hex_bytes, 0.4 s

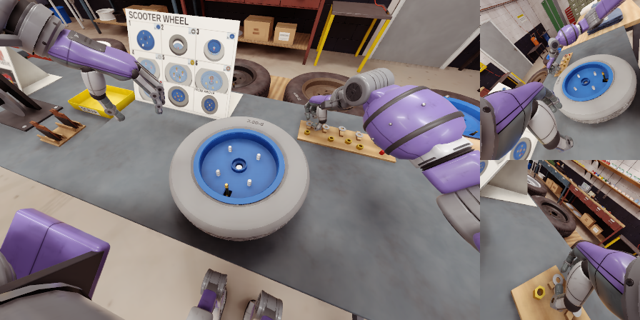R 253 394 442, 0 100 0, -18 0 98, 15, tips 17 26 106, 17 68 108, 6 44 74, -10 40 66. L -213 214 280, 0 100 0, -93 0 -36, 60, tips 15 -9 124, 21 -85 125, 4 -84 125, -12 -85 122. Base. Head 19 55. Camera 411, 0 81 58, 100 0 0

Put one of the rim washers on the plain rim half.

7FF7FC843800800800D9A8068147FF8047F17FE8008008008008008008008008008008008005F6800800800800800800800800800800800800800800800800800
